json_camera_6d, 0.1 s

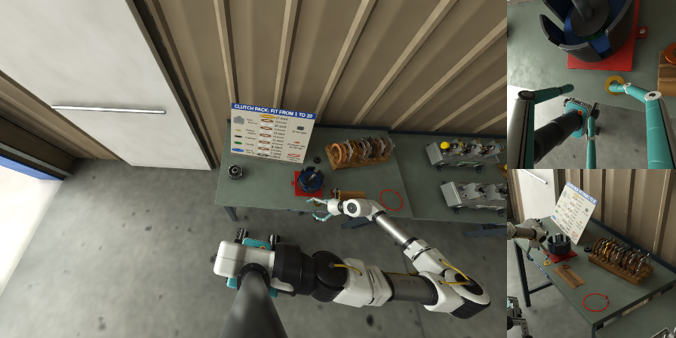R 355 216 1072, -35 16 92, 79 58 20, 82, tips 0 -47 200, 41 24 199, -41 24 199. Base. Camera 1116, -1 -43 -90
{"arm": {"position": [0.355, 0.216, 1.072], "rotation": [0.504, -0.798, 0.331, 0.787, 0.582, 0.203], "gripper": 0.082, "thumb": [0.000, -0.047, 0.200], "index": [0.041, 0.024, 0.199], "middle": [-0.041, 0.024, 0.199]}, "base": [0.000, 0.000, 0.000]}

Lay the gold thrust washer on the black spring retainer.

{"arm": {"position": [0.376, 0.204, 1.072], "rotation": [0.475, -0.807, 0.350, 0.862, 0.508, 0.002], "gripper": 0.064, "thumb": [0.000, -0.039, 0.200], "index": [0.034, 0.020, 0.199], "middle": [-0.033, 0.019, 0.199]}, "base": [0.000, 0.000, 0.000]}
